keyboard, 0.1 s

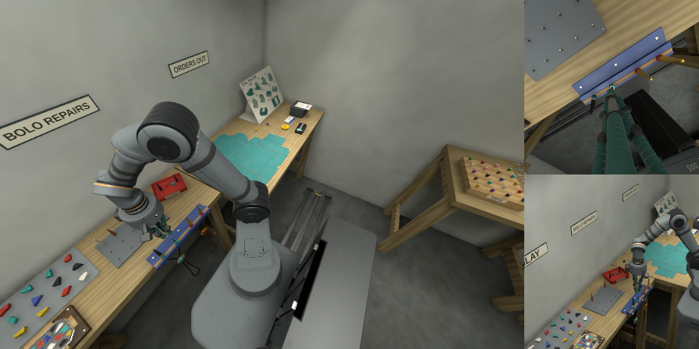R -361 638 269, -1 100 1, 34 -1 94, 13. Base. Camera 1596, 0 75 66, 100 0 0

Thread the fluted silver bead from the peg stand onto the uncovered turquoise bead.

> d2 f6 s1 x3
